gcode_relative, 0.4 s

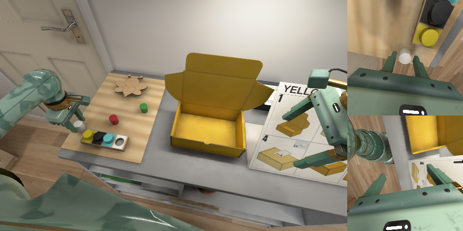R 388 -170 242, -4 25 -97, 99 16 0, 110. L 324 487 39, -1 1 -100, -99 -17 1, 44. Base. Head 20 54. Camera 133 25 568, 55 20 -81, 34 -94 0

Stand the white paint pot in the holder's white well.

T2 G91 G1 X0.3 Y0.1 Z-0.5 A0.0 B0.0 C0.0 S21.3
